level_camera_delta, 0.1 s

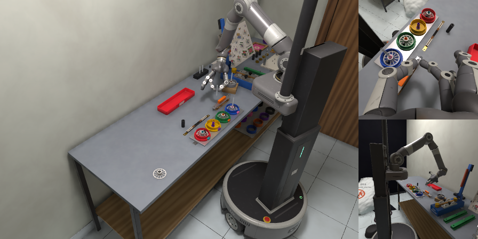R 250 1007 1584, -15 71 -69, -98 -5 17, 3, tips 0 -13 175, 30 96 176, 0 13 177, -30 98 176. Base. Camera 1949, 0 62 78, 100 0 0

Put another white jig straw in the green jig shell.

R509500455500492500497t500509496i500501500m500487494r500500500 B500500500
